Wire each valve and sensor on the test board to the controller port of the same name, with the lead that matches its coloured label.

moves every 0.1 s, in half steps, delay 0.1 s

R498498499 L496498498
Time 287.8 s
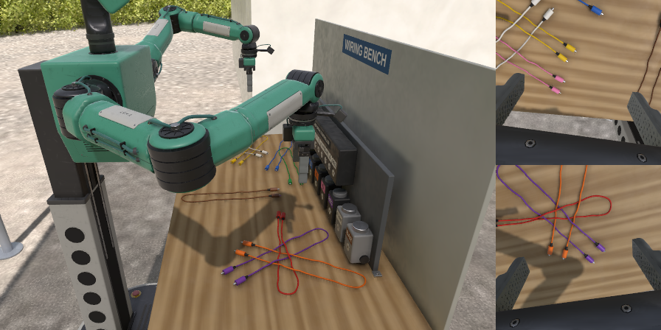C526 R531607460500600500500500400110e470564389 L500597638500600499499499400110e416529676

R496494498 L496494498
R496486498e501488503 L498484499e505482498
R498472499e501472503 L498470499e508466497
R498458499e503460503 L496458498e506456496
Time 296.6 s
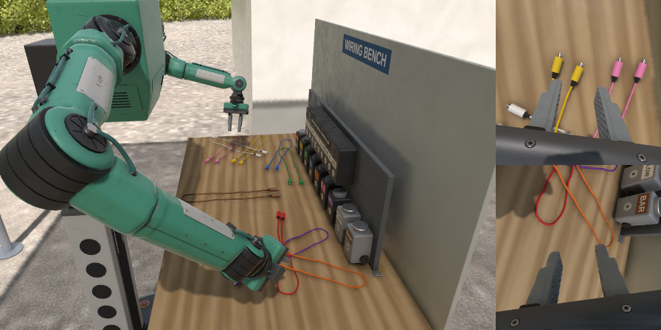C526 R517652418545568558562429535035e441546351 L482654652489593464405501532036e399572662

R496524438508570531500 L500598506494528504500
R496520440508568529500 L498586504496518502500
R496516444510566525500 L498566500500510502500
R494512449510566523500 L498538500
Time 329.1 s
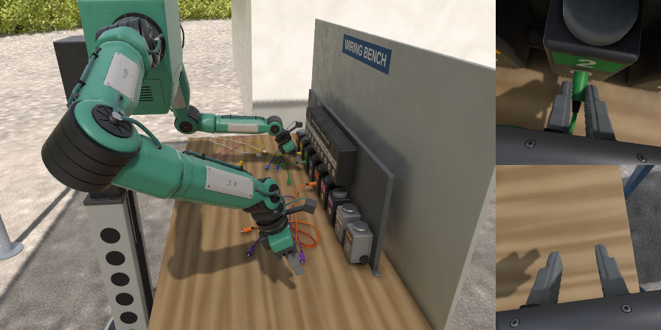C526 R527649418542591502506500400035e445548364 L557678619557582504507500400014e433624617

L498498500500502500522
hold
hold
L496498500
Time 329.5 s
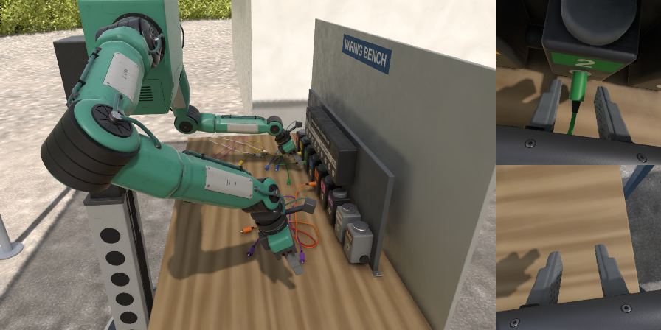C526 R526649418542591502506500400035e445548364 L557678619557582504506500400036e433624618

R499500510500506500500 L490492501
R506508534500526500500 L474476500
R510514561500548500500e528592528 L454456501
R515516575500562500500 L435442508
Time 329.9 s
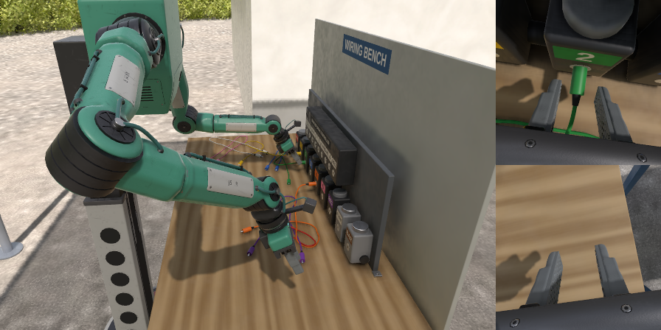C526 R527650421542591499498500400035e446552365 L554675619557582504506500400036e430624618

R517518581500566498500 L422438521498500504500
R514520585500568498500 L417444537497500508500
R514520585498568500500 L414450550499500510500
R517518583498568500500e553616606 L416458559499500512500
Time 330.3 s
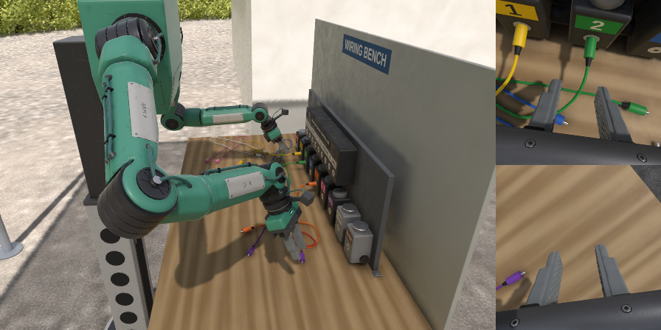C526 R531654438537591480452501412035e454580378 L539663623555584503506500400036e416622625

R517520583500568500500e553602614 L418460561499500512500
R517522583500568500500e548592619 L418460561499500512500
R513522581500568500500e544580623 L422462557499498512500
R515522581498568498500e540566627 L437468546499498510500
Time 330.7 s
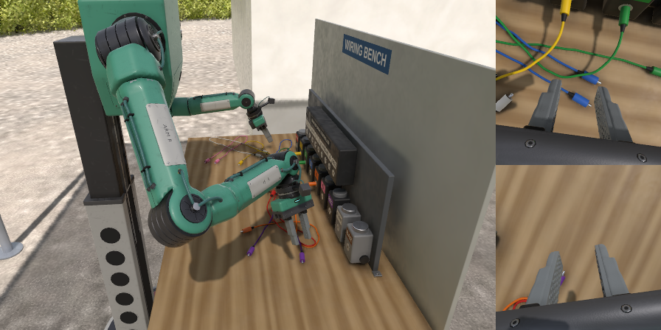C526 R535659456522591465415500447035e465603402 L521654635547588503506500400036e402614636

R515530579500566498500e534554627 L454478533500500506500
R515546573500562498500e526542618 L477488517
R510558559500550500500e519530600 L492496503500500502500
R504556532500526500500
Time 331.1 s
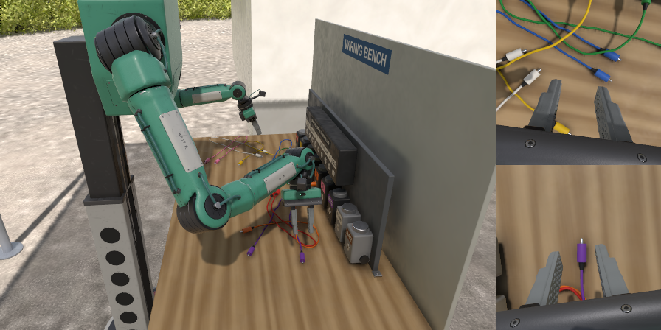C526 R538666473502591458400500495035e472615429 L511649643543590502506500400036e395608642

R499546510500510498500
R498524498
hold
R498498498
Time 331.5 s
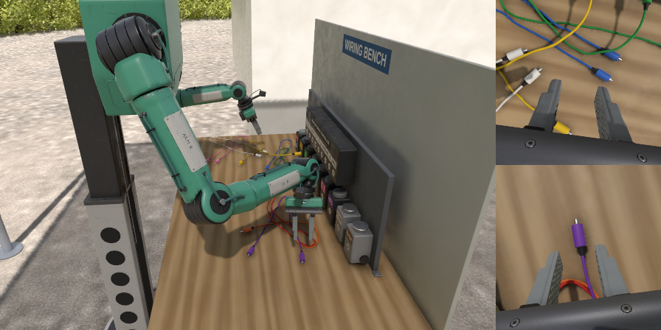C526 R539676478496590457400500508035e473617437 L511649643542591502506500400036e395608642

hold
hold
hold
R498500496 L498496496
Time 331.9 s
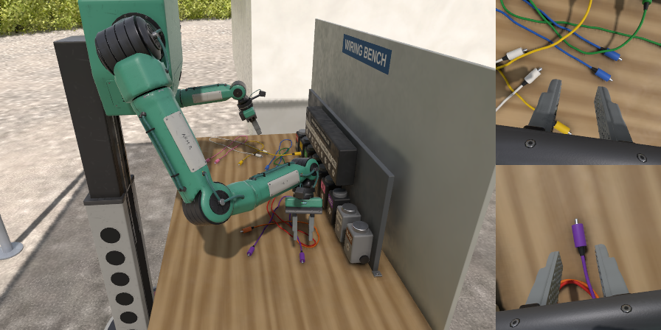C526 R539676478497591458400500508035e473617437 L511649643542591502506500400036e395608642

R498500494
hold
hold
R497522488508500501500
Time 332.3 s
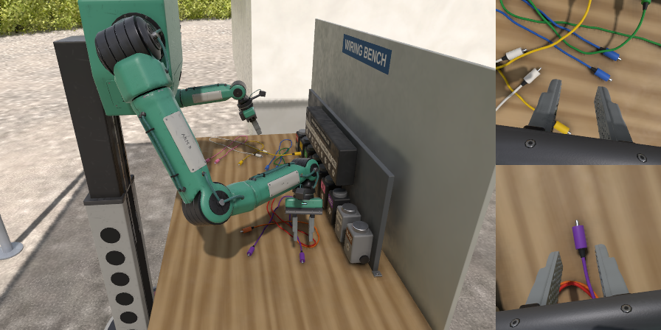C526 R539676477497591458400500508035e472617437 L511649642542591502506500400036e395608642

R495542478514498499500
R496544476514498499500 L498498498
R497536482508500499500
R497532486504500500500
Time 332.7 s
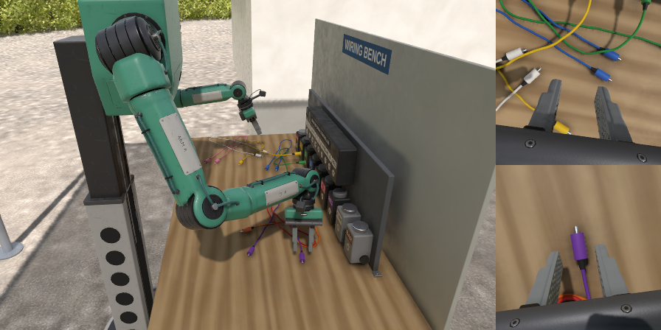C526 R539684473497594465400500507035e469618434 L511649642542591502506500400036e395608642

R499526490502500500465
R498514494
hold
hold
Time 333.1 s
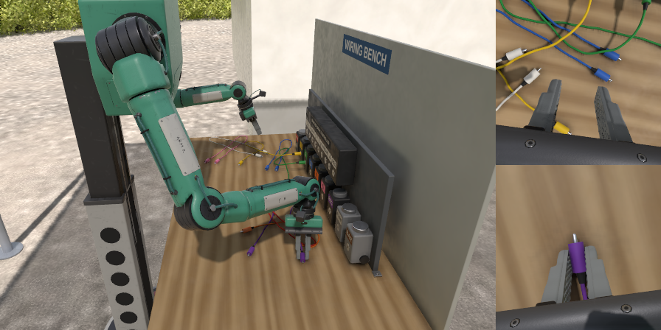C526 R539689472497594466400500507015e468618434 L511649642542591502506500400036e395608642

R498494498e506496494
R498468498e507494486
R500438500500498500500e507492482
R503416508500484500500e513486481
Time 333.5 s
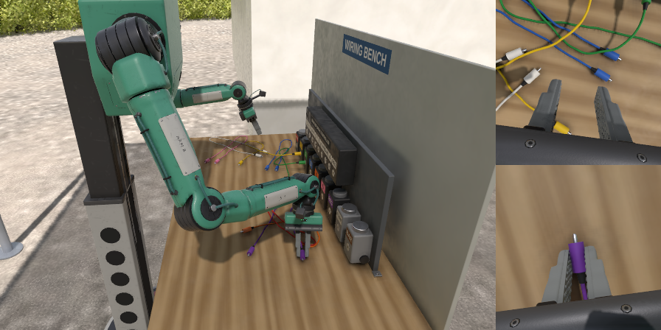C526 R538684472497594466400500507014e468618432 L511649642542591502506500400036e395608642

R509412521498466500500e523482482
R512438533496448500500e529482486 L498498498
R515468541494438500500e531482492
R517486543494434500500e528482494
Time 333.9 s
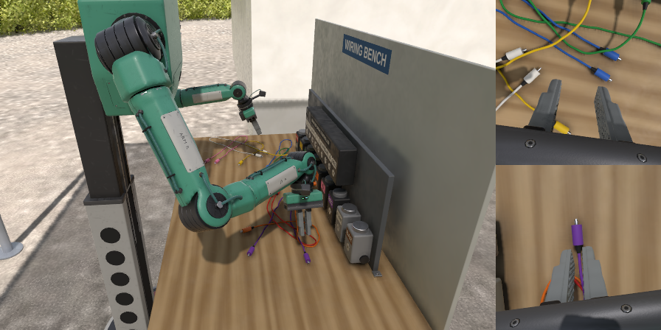C526 R541669477508593465403500477000e472615428 L511649642542591502506500400036e395608642

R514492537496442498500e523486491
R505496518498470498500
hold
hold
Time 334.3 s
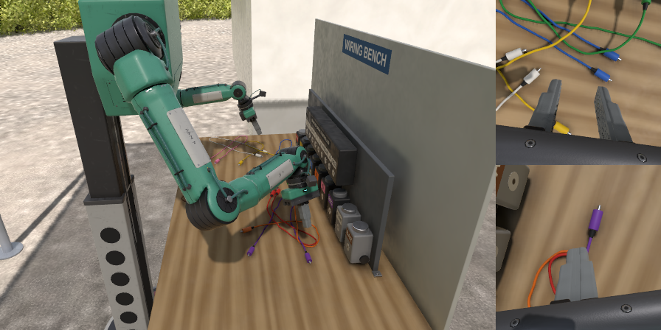C526 R543668484521592467415500447000e477612426 L511649642542591502506500400036e395608642

R498500498500502500536
R499506492500510500500
R497512486498522498500
R495518482498530498500
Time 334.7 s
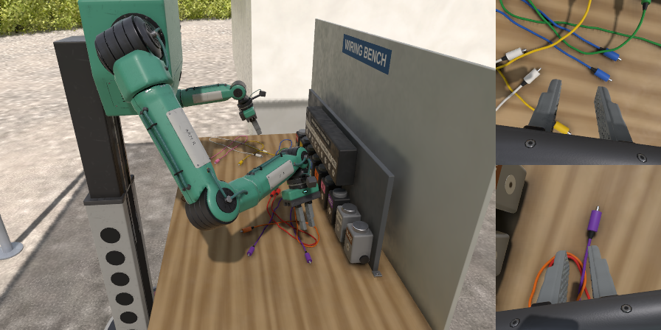C526 R543669483519592466413500452032e477612427 L511649642542591502506500400036e395608642

R495522480498534500500
R495522480496534500500
R495522480496534498500
R497518484498528498500
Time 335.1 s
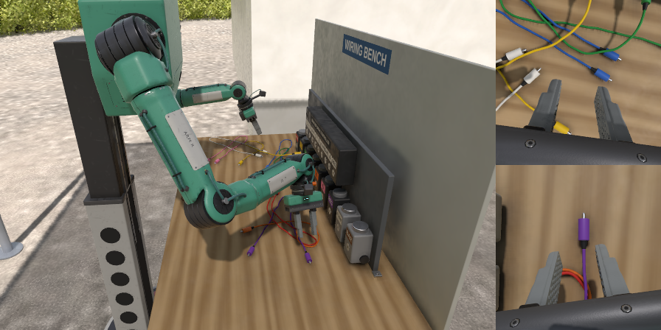C526 R543674479510591460403500475036e475615431 L511649642542591502506500400036e395608642

R497512488498522500500
R497506492498512500500
hold
hold
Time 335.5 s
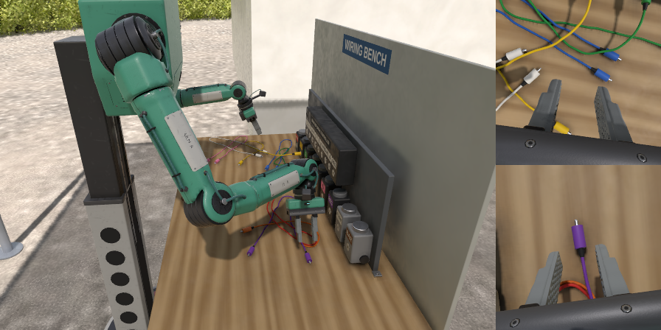C526 R542676477505591458401500488036e474616434 L511649642542591502506500400036e395608642

R501522486506500500500e499496488
R502544474510500501500
R500546474508500501500
R499536480506500498500
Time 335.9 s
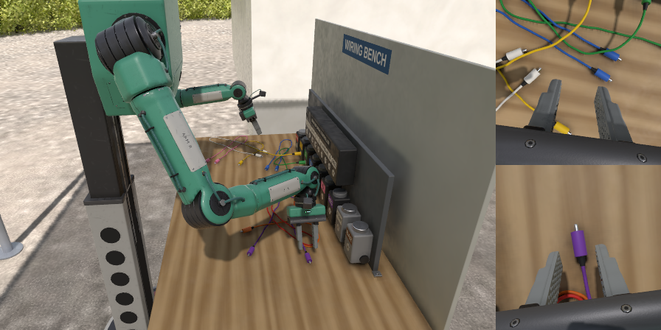C526 R543683474504592462401500488036e473616432 L511649642542591502506500400036e395608642

R499532486
R499528488502500500464
R498514494
R498504496
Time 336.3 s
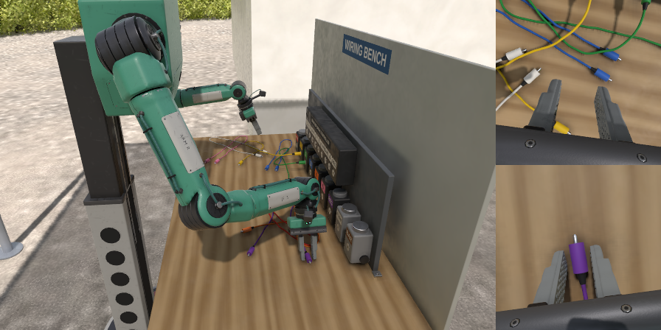C526 R543689471504593464401500489017e471617432 L511649642542591502506500400036e395608642

hold
R498496498
R498474498
R500444500500498500500
R500418506498488500500e514484475
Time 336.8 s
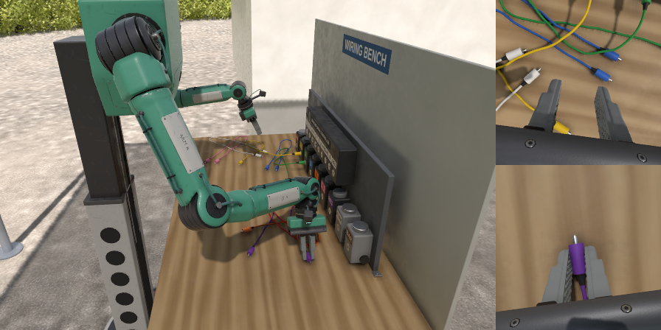C526 R543687471505593464401500488014e471616431 L511649642542591502506500400036e395608642

R501410518498476500500e520480473
R506430532498458500500e523482484
R507460547496444500500e525484492
R507480553496438498500
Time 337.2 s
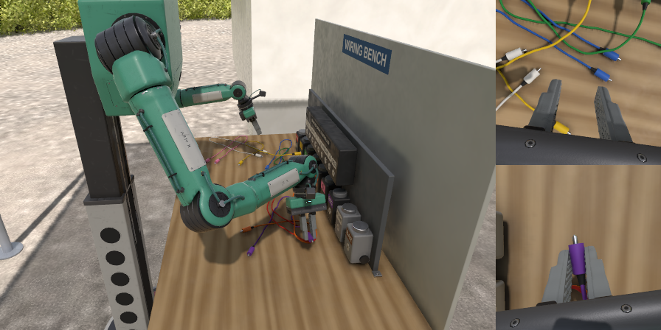C526 R544671475512593464405501470014e474613426 L511649642542591502506500400036e395608642

R508486555496436498500
R506492557498436498500
R504494562498436498500
R502498566500436498500e524486500
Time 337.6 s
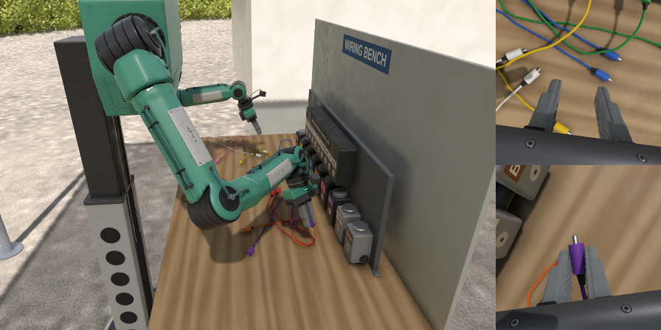C526 R546667487529591471429500429014e478610425 L511649642542591502506500400036e395608642

R501500574500436498500e528484504
R499504578500436500500e527488512
R496508584500436500500e527490520
R507516579500444500500e528492526
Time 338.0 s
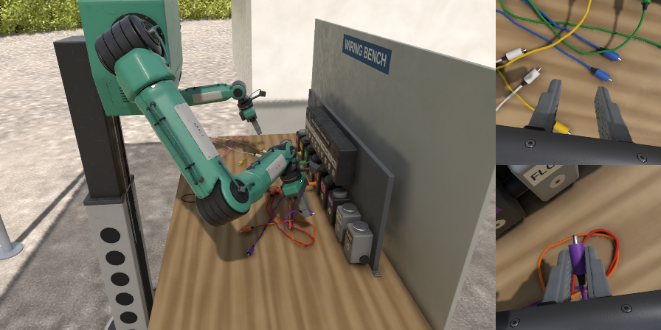C526 R546668503541591488471500404014e484607426 L511649642542591502506500400036e395608642

R522522568502454500500e528492532
R535528544502470500500e526494532
R544532525502484500500
R545530511
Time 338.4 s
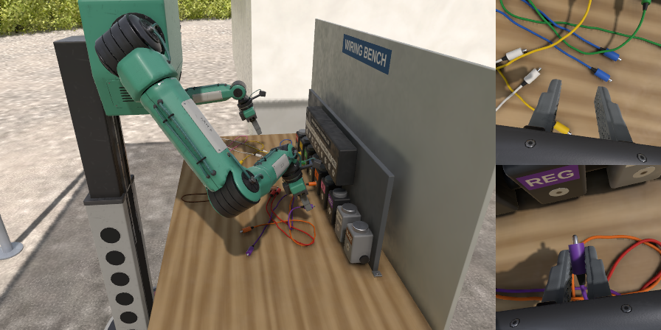C526 R551673518542591502505500400014e490606433 L511649642542591502506500400036e395608642

R538522505
R520512499
hold
hold
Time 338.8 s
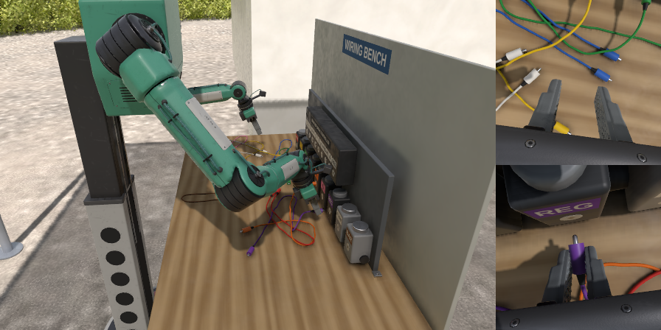C526 R559678520542591504507501400014e492606438 L511649642542591502506500400036e395608642

hold
R498498498
hold
R504500500500498500500
R514502501
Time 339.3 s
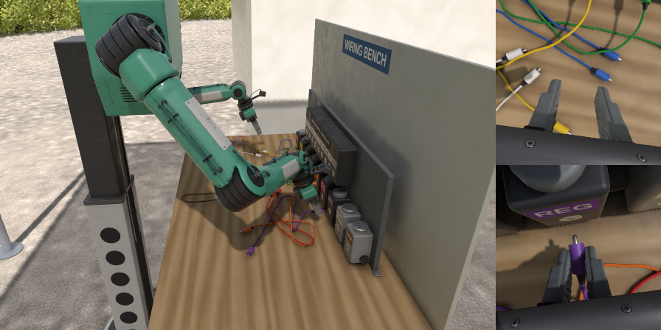C526 R559678520542591504507501400014e492606438 L511649642542591502506500400036e395608642

R520504501
R518502501
R514498499
R516496499
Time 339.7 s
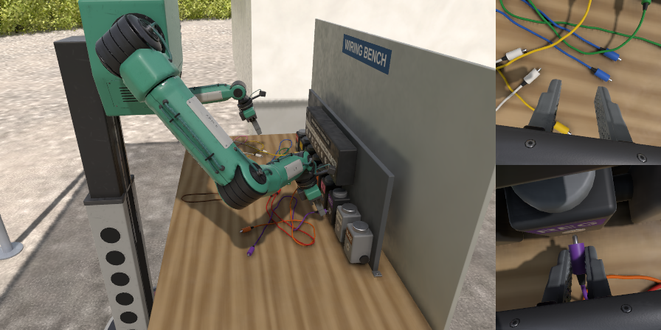C526 R563679520542591504508500400014e494605440 L511649642542591502506500400036e395608642

R522496499
R536494500
R536494500
R530494500
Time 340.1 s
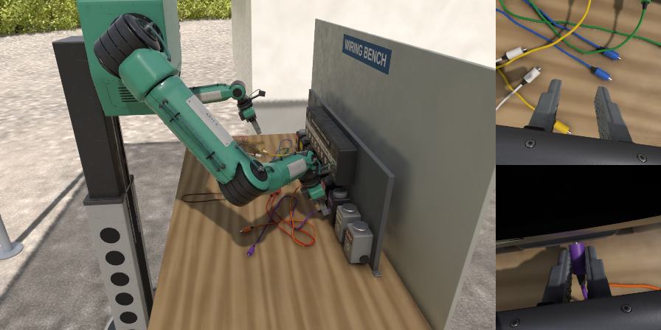C526 R565679520541591504508500400015e495604442 L511649642543590502506500400036e395608642

R526496500
R520496499e508492501
R510498499
R500500498
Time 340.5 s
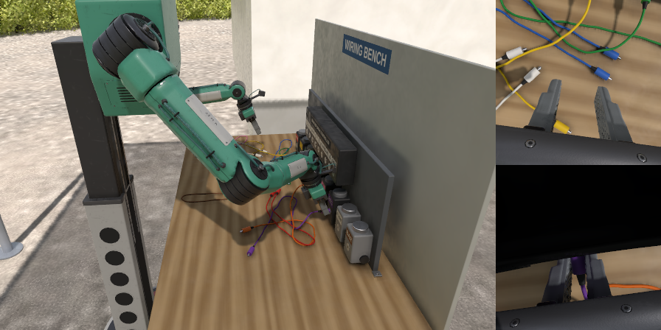C526 R565679520540591503508500400014e496604443 L511649642543590502506500400036e396608642

R496500498
R496500498
R496500498
hold
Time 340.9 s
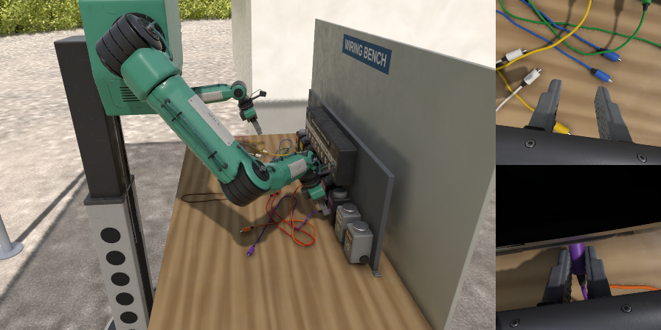C526 R565679520542591504508500400014e495604441 L512649642542591502506500400036e395608642

hold
R496500498500500500521
hold
hold
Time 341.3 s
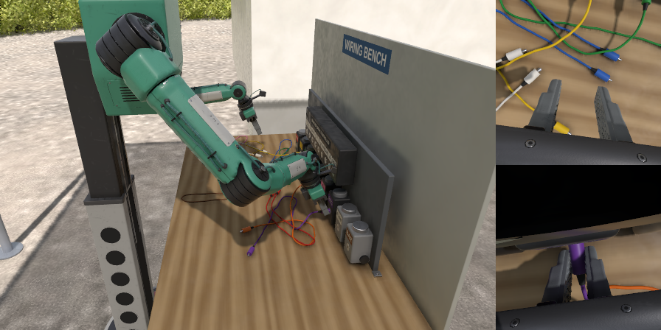C526 R565679520542591504508500400021e495604441 L511649642542591502506500400036e395608642

hold
R490486497
R476466496
R458448501
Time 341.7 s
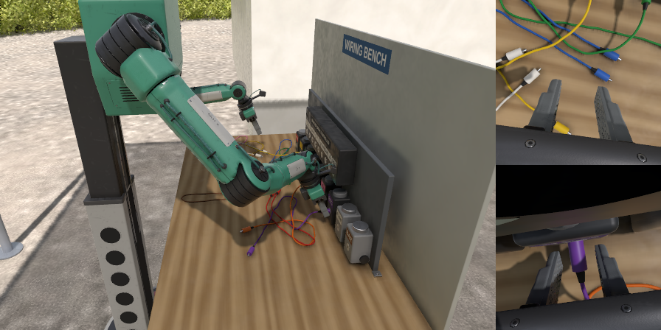C526 R564678520542591504508500400035e495604440 L511649642542591502506500400036e395608642

R441440514500498500500
R433448536500494500483e498502496
R434470560500492500500e502508524
R437488576500492500500e499514546
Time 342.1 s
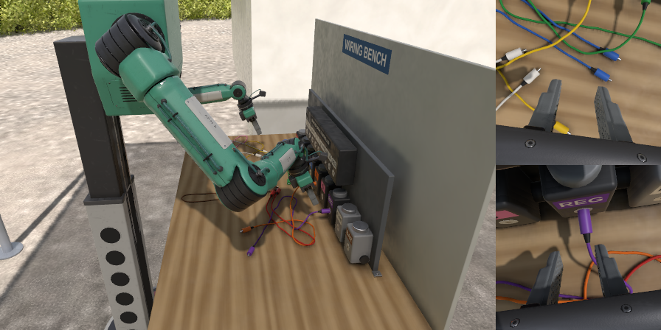C526 R553667524542591505510501401025e493604436 L511649642542591502506500400036e395608642

R438496582500490500500e496518558
R440498584500490500500e496516562
R440498582500490500500
R440498582500490500500
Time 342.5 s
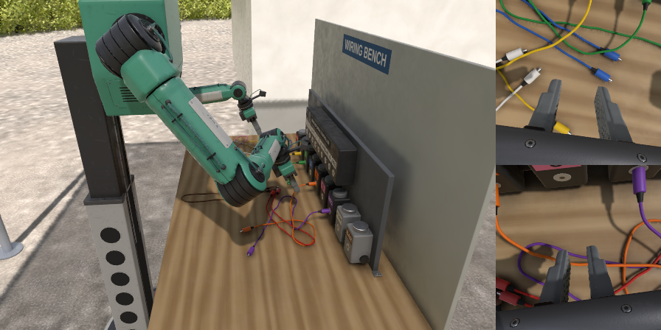C526 R540666542542591507517500401018e493608447 L511649643542591502506500400036e395608642

R440500582500490500500
R440500582500488500500e491510568
R443504580500490500500e491506568
R445514575500490500500e486506567
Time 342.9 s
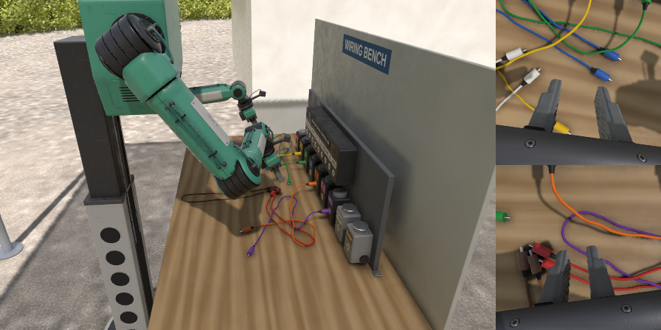C526 R527666560541591510525500403018e490611462 L511649642542591502506500400036e395608642

R451532567500492500500e478508563
R465544546502494500500e479510545
R481546521
R496532502
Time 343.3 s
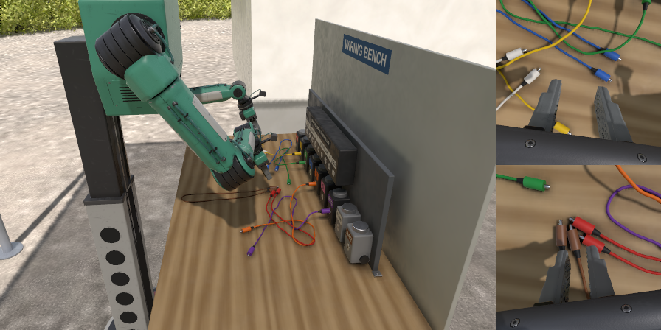C526 R517673574540591513531500405018e486613475 L511649643542591502506500400036e395608642

R498514496
hold
hold
hold
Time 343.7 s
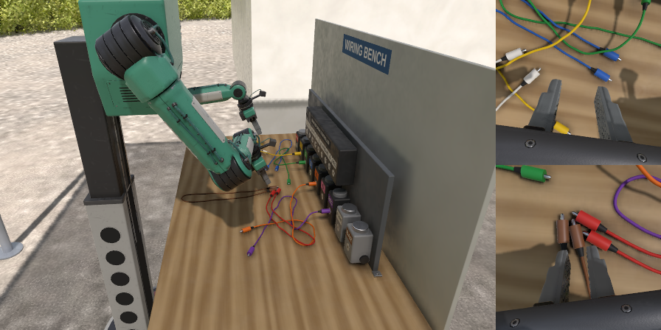C526 R517677575540591513531500405018e485614476 L511649642542591502506500400036e395608642

R492518493500494500500
R487538487498490500500
R487542487498492500500
R493534491500496500500
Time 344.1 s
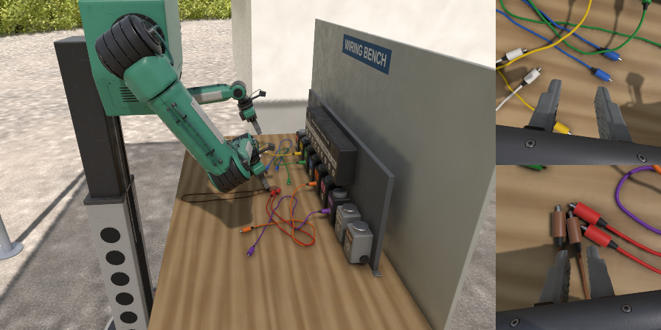C526 R515683574540591514535499406018e484614475 L511649642542591502506500400036e395608642

R494528496
R496524498500498500500
R496514498
R498504498
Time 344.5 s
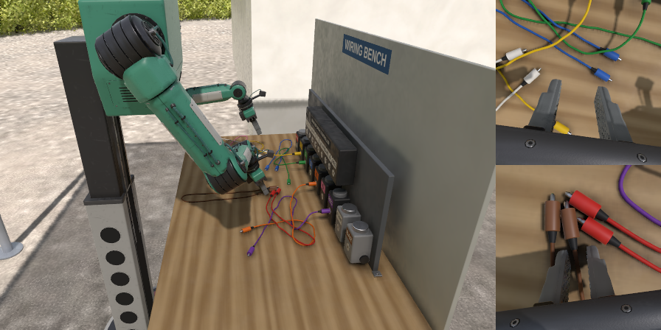C526 R515689573539591515537499407018e481616475 L511649642542591502506500400036e395608642

hold
R498498498502500500482
hold
R500498498500500500500
hold
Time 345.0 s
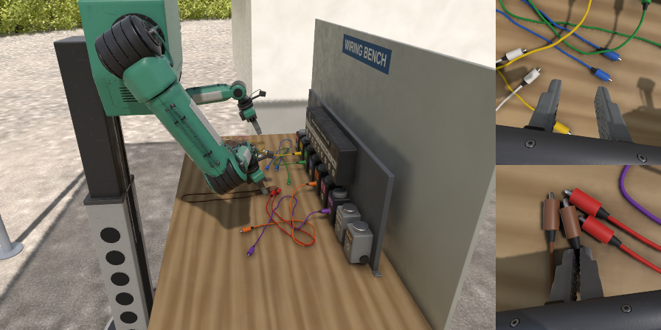C526 R514689573539591516537500407003e481616475 L511649642542591502506500400036e395608642

R496498496e506496502
R477498486e499502490
R455498477e488510475
R448498472e482514473
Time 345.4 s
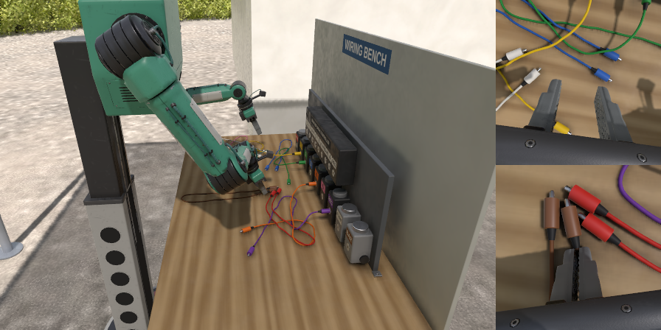C526 R513689572539591515537500407003e481616474 L511649643542591502506500400036e395608642

R454498475500500500521e484510477
R471500486e491506487
hold
R500498498
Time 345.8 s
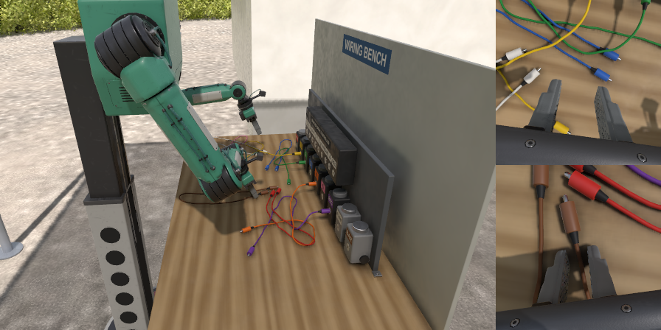C526 R504689568539591516537500407024e478618468 L511649642543590502506500400036e395608642

R500494498500500500504
R502474498
R508454501
R514452505
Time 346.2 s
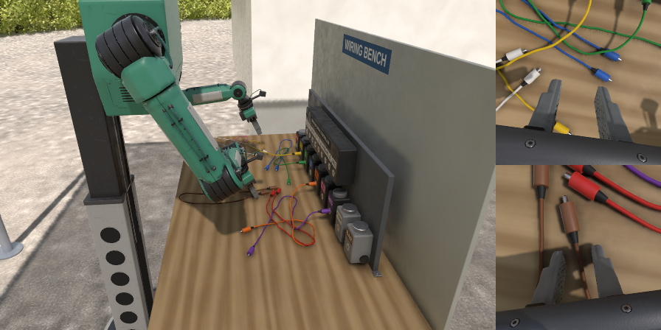C526 R504687568539591515537500407028e479618468 L511649643542591502506500400036e395608642

R518462507
R512476505
hold
hold
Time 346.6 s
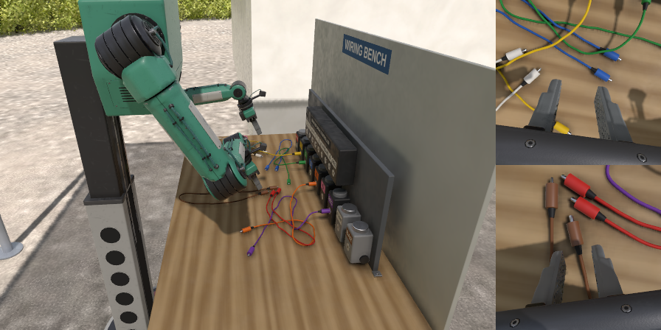C526 R507679569539591515537500407028e481616468 L511649642542591502506500400036e395608642

hold
hold
R510518503500496500496
R520534507500490500500e511492513
R520534507500492498500e511492513
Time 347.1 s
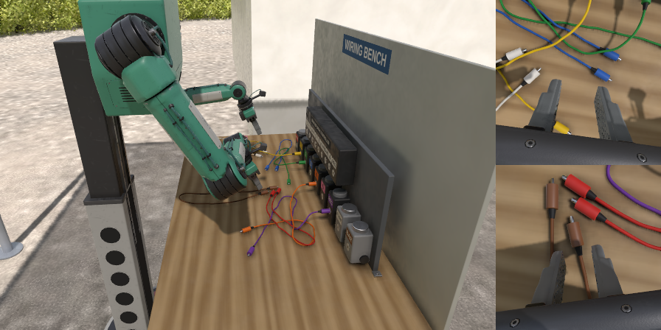C526 R508680569539591516538500408027e481616468 L511649642542591502506500400036e395608642

R516528505502496498500
R510526505502498500500
R508522503500498500500
R504512500
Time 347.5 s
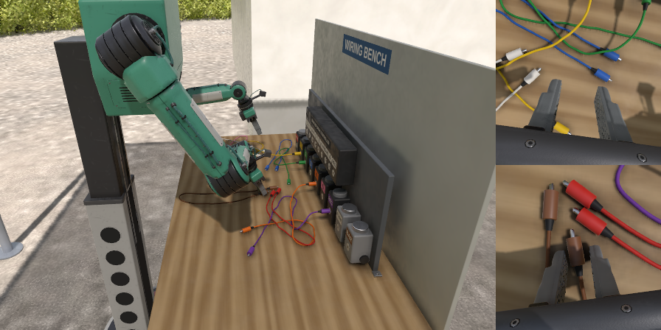C526 R512687571539590518542500409024e483615471 L511649642542591502506500400036e395608642

hold
hold
R498500498500500500476
hold
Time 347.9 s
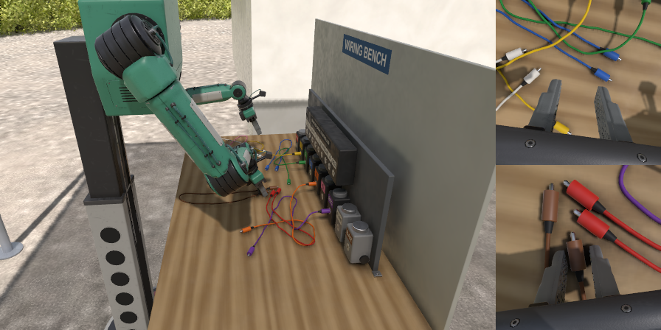C526 R513689571539590518542500409024e482615472 L511649642542591502506500400036e395608642

hold
hold
R500496496
R500472496
R500442496
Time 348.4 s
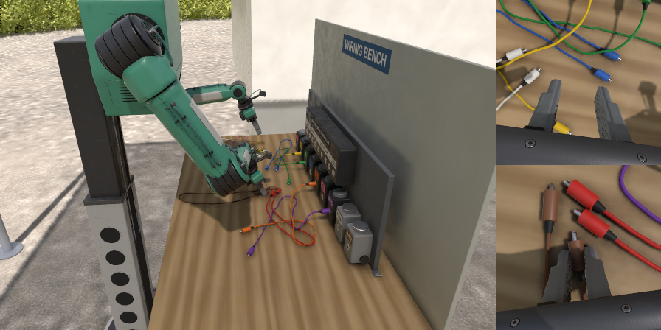C526 R513689571539591518542500409014e482615471 L511649642542591502506500400036e395608642

R501418480500502500500e524486472
R505408460500504500500e529484456
R508416438500506500500e524486437
R509428420500508500500e517488427
